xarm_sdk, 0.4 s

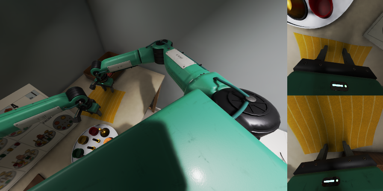R 612 -39 773, 0 0 -100, 71 71 0, 50. L 479 100 773, 0 0 -100, 71 70 0, 51. Base. Head -32 57. Camera 114 -37 1359, 46 -29 -84, -53 -85 0
right.set_servo_cartesian([612.2, -38.9, 773.3, -179.8, 0.0, 135.1])
right.set_gripper_position(385)
left.set_servo_cartesian([479.2, 100.1, 773.2, -179.9, 0.0, 134.8])
left.set_gripper_position(392)
base.move(0.0, 0.0, 0.0)
head.move(-31.8, 57.1)

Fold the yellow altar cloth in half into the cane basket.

right.set_servo_cartesian([612.6, -39.3, 770.7, -179.6, 0.0, 135.0])
left.set_servo_cartesian([479.8, 100.7, 771.5, -179.8, 0.4, 134.8])
left.set_gripper_position(369)
base.move(0.0, 0.1, 0.0)
